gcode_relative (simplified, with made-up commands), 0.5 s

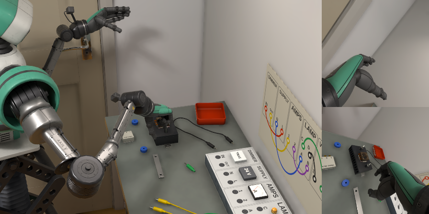R 458 -263 109, 12 -13 -98, 92 40 6, 30, tips 15 16 124, 15 77 125, 6 44 74, -10 40 66, -21 39 60. L 522 112 362, 74 -67 -8, -66 -70 -27, 96, tips 15 12 123, 21 -106 124, 4 -106 125, -13 -107 122, -28 -104 102. Camera -300 -1541 1242, 42 70 -57, 86 -51 0

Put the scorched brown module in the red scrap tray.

T1 G91 G1 X29.0 Y45.8 Z-1.7 A-4.8 B-1.3 C20.6 S32.1
T2 G91 G1 X0.0 Y0.1 Z0.0
